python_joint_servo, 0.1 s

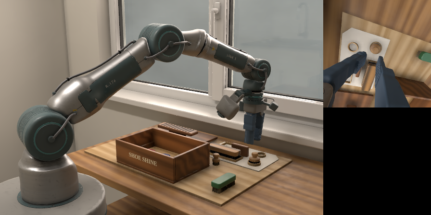R joints 18 53 60 -1 70 -107, 692 -217 99, -7 1 -100, -100 0 7, 28. Torso joints 66. Base. Camera -485 -916 578, 70 67 -26, 68 -73 -2
arm.servo_j([0.312, 0.934, 1.046, -0.014, 1.225, -1.875])
arm.gripper.move(0.028)
torso.move(0.066)
base.move(0.000, 0.000, 0.000)

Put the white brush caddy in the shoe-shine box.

arm.servo_j([0.250, 0.934, 1.029, -0.001, 1.210, -1.817])
arm.gripper.move(0.019)
